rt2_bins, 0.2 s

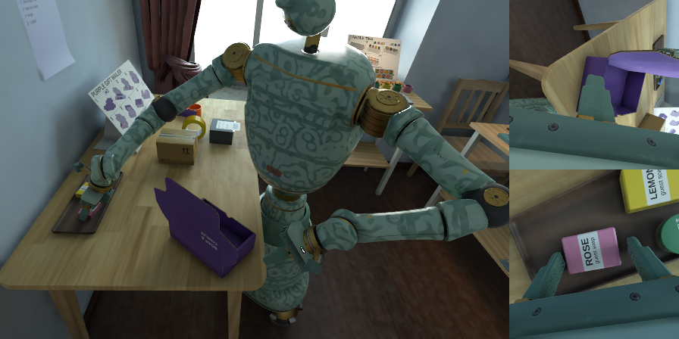R 579 -437 765, 23 -37 -90, -87 -50 -1, 82. L 428 173 886, 40 -61 -69, -3 -76 65, 0. Base. Camera 842 350 1516, -67 -42 -61, -59 80 11

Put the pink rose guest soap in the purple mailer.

0 128 128 128 128 128 128 65 128 128 128 128 128 128 255 128 128 128
